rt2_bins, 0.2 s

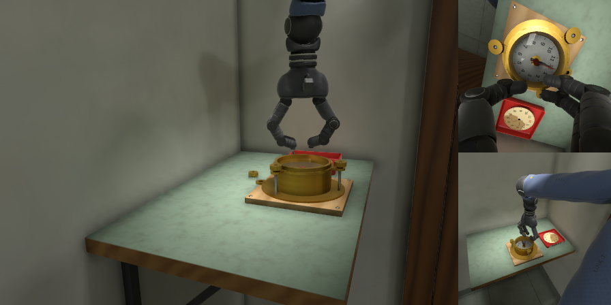R 716 -32 103, -1 0 -100, 43 90 0, 24, tips 0 -24 159, 15 23 160, -15 23 160. Base. Camera 41 374 279, 92 -31 -23, -33 -94 -3

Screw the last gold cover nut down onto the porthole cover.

0 157 142 126 127 129 193 215 128 128 128 128 128 128 128 128 128 128 128 128
